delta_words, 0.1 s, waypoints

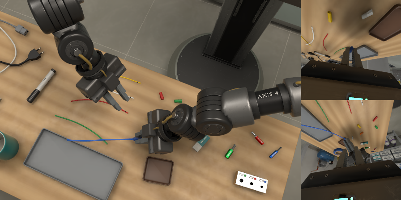R -79 702 226, 39 85 -35, 61 4 79, 22. L -32 816 151, -58 82 -2, 3 0 -100, 10. Camera 895, 0 95 31, 100 0 0

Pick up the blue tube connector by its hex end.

R right 42 down 32 near 78 tipaway 3 ccw 20 tipleft 1 L right 44 up 41 near 18 cw 11 close 10
